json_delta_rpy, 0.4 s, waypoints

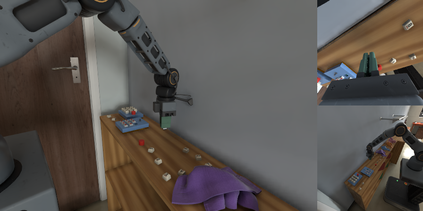R 579 43 68, 1 0 -100, -45 -89 0, 3. Base. Camera 164 -386 318, 64 72 -28, 75 -66 2

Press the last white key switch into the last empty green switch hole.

{"arm": {"position": {"x": -23.4, "y": 104.0, "z": 4.2}, "rotation": {"roll": 0.1, "pitch": 0.3, "yaw": 12.3}, "grip": 0.00}}
